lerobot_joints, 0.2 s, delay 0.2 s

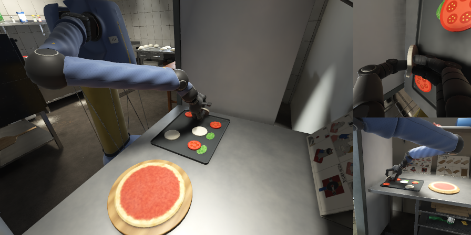R joints 74 56 -90 99 -41 17 -126, 791 -177 49, 13 71 -69, -12 -68 -72, 6, tips 0 -18 159, 15 10 161, -15 9 161. Torso joints 720. Base. Camera 946 -1018 516, -31 80 -52, 94 33 -4
{"j1.pos": 73.6, "j2.pos": 55.5, "j3.pos": -90.2, "j4.pos": 99.5, "j5.pos": -41.1, "j6.pos": 16.5, "j7.pos": -125.7, "grip.pos": 4, "thumb_x.pos": 0.0, "thumb_y.pos": -18.4, "thumb_z.pos": 158.8, "index_x.pos": 15.2, "index_y.pos": 10.5, "index_z.pos": 160.8, "middle_x.pos": -15.2, "middle_y.pos": 9.2, "middle_z.pos": 161.1, "t1.pos": 720.5, "forward.pos": 0.0, "left.pos": 0.0, "turn_left.pos": 0.0}

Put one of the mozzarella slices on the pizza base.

{"j1.pos": 74.1, "j2.pos": 56.3, "j3.pos": -89.9, "j4.pos": 100.0, "j5.pos": -41.7, "j6.pos": 16.9, "j7.pos": -125.2, "grip.pos": 0, "thumb_x.pos": 0.0, "thumb_y.pos": -15.1, "thumb_z.pos": 157.4, "index_x.pos": 15.2, "index_y.pos": 6.8, "index_z.pos": 159.2, "middle_x.pos": -15.2, "middle_y.pos": 5.7, "middle_z.pos": 158.8, "t1.pos": 720.6, "forward.pos": 0.0, "left.pos": 0.0, "turn_left.pos": 0.0}
